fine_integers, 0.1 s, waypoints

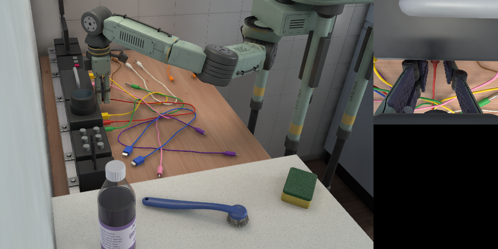R 775 15 58, 0 0 -100, 1 -100 0, 23. Base. Camera 930 1130 714, -31 -77 -56, -94 33 7
77522,1475,5769,31394,154,25,2336,0,0,0

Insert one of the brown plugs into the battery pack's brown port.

75237,-1360,7637,31386,126,-152,4670,24,-40,1
